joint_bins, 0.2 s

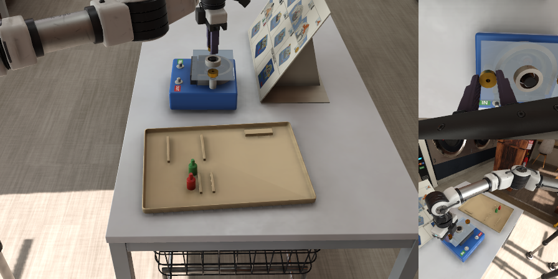R joints -6 92 -98 55 -84 85 -122, 800 367 112, 0 0 -100, 4 -100 0, 26. Torso joints 592. Base. Camera 534 -769 750, 17 75 -64, 98 -22 0

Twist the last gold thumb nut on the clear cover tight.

128 129 126 128 130 127 213 0 128 128 128 128
